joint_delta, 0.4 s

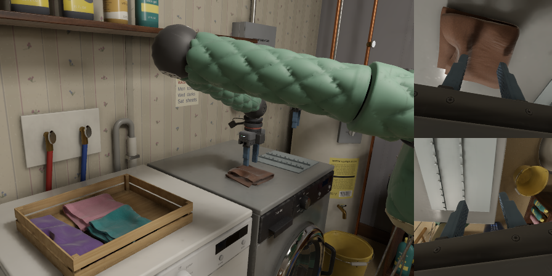R joints 96 68 -94 120 -88 90 -143, 652 -357 161, 0 0 -100, 27 -96 0, 51. L joints 104 27 -114 114 94 -69 84, 653 -7 66, 0 0 -100, 1 -100 0, 48. Torso joints 654. Base. Camera 36 944 449, 64 -72 -26, -74 -67 4

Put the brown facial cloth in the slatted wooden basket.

R500500500500500500501500 L493471500483499507513500 B500500500
